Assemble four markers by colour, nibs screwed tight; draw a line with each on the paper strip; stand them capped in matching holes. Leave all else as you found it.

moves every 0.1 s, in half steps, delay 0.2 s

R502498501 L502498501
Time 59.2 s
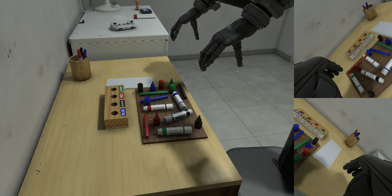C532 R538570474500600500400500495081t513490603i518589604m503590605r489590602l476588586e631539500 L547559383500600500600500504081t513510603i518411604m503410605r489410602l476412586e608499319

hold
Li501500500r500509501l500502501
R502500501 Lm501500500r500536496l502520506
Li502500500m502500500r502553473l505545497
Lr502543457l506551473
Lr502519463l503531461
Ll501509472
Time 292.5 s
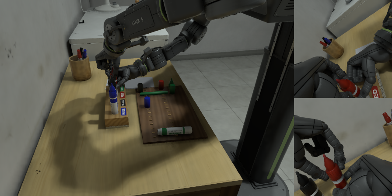C532 R469593414467533412406499534003t515528604i513548605m506538552r491536547l481535543e552572503 L470583415495600498552501414013t512473604i520445605m505450605r492467551l483467546e535512351

L506498501504634522500e472526580
L505498498507626522500
L504496500506590514500m500506497r500499499l500499499
L504496500503548508500
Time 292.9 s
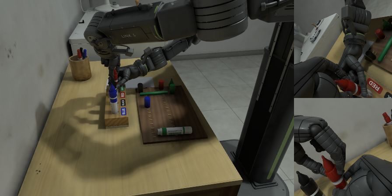C532 R470593414467533412406499534003t515527604i514548604m506538552r491536547l481535543e553572503 L470583415484599504479501402012t513472604i520444605m505450605r492467549l482467544e533521359

Rt501517494 L504496500501518503500
hold
Lr500499499l500499499
hold
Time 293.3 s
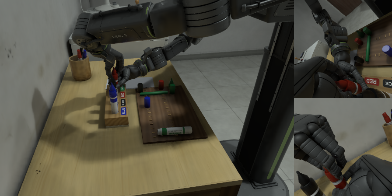C532 R470593415467533412406499534003t515527604i514547604m506538552r491536547l481535543e553572503 L470583416482597515443501418013t513473604i520444605m505450605r492466548l482466544e530522368

L503496499497494501500t500495499i499505499m500503499
L503496499496482498500t500499500i500500501m500500501r500501501l500501501
L503498499496454495500t500501500i500499500m500499500e510492458
L500498500495418488500t500501500i500498500m500499499
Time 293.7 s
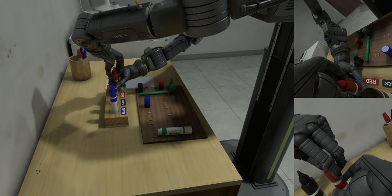C532 R470593415467533412406499534003t515527604i514547604m506538552r491536547l481535543e553572503 L470583416482597515443502418013t513473604i520444605m505450605r492465547l482465543e530522368

L501498503495388484500t500502499i500498499m500499498
L501496503499372479500t501503500i500498500m500499499e524464427
L501496503504372479500t500503500i500497500m500497499
Rt501511497i501491497 L501496503509378482500e504426466
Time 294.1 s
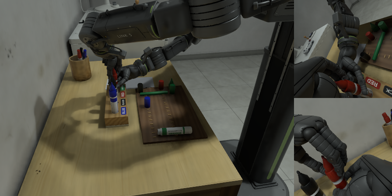C532 R469594415467533412406499534002t514528604i514547604m506538552r491536547l481535543e553572503 L470583416484599504478500402018t512475604i520442606m505447606r492466548l482466544e532520359

Rt500506499i500496499 L501498503510386485500
L504496502511396488500t500502500i500501499m500497500r500500502l501501503e485406512
Ri501494498e499502497 L504498500513404488500i500502499r499499504e492442512
Rt500508498i501492498e501502498 L506498501514406489500e503498495
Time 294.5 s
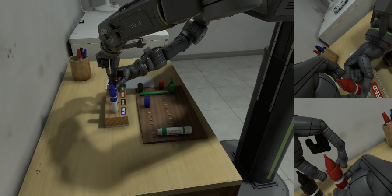C532 R470594415467533412406499534002t514529604i513548605m506538552r491536547l481535543e553572503 L469583415494600498542501409023t513477604i520439606m505444605r492466549l482466544e534509352

L504498500516396490500t500501500r500500503l500500501
L499496497517380493500l500500501
L497494496519370498500r500500502l500500501
L497496496520376501500r500500502l500500501e497554519
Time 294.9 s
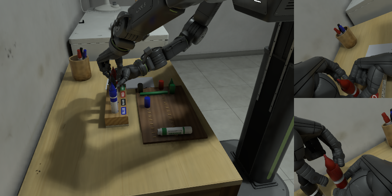C532 R470594415467533412406499534002t514529604i513549605m506538552r491536547l481535543e553572503 L471583416502600504588500453025t513479604i520441605m505441605r491466552l482467547e533505352

L500496500514412503500l500500501
L502498501l500500501
Ll500500501
Ll501500502
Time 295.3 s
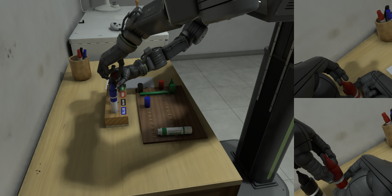C532 R470594415467533412406499534002t514529604i513548605m506538552r491536547l481535543e553572503 L470582415497599515598500519026t512480604i520441605m505441605r492466555l482467548e534513353

hold
Rt500507498
Rt500503499i501496499
Rt500499500i500501500
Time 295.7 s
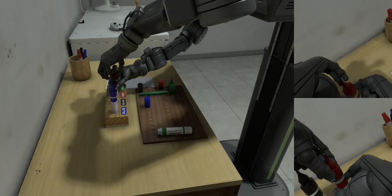C532 R470594415467533412406499534002t514529604i513548605m506538552r491536547l481535543e553572503 L470583415496599515597500526026t512480604i520441605m505441605r492466555l482467550e533514354

hold
Rt500499500i500501500
Rt500498500i500502500
Rt500497500i499503500
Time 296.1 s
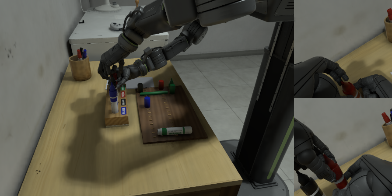C532 R470594415467533412406499534004t514527604i513550606m506538552r491536547l481535543e553572503 L470583416496599515597500526026t512480604i520441605m505441605r492466555l483467550e533514354

Rt499491500i499510500m500500502r500500502l500500502
Rm500499506r500499503l501498504
Rm500499507r500497504l501498505
Rr500498505l500499503
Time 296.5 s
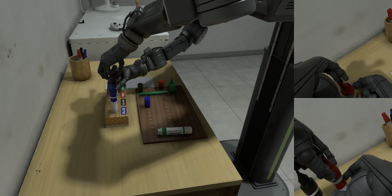C532 R470594415467533412406499534011t514523604i513554606m506538553r491536548l481535543e553572503 L470583416496599515597500526026t512480604i520441605m505441605r492466555l483467550e533514354

Rr500500503
Rm500500502r500501503l500500501
Rr500500502
Rm500500502l501500501
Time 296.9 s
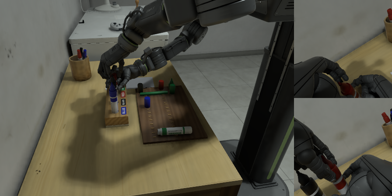C532 R470594415467533412406499534019t513518604i512561606m506537559r492534553l481534548e553572503 L470583416496599515597500526026t512480604i520441605m505441605r492466555l483467550e533514354

hold
Rr500500501l500500501
Rm500500501
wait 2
R504498505
R507498508498502499500
R508498511
R508498511499500497500
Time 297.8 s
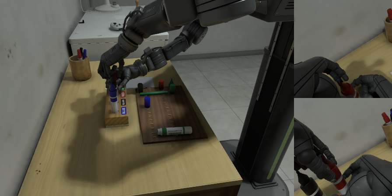C532 R470594415467533412406499534019t513517604i512561606m506537562r492534556l482533549e553572503 L470583416496599515597500526026t512480604i520441605m505441605r492466555l483467550e533514354

hold
R504498505
hold
hold
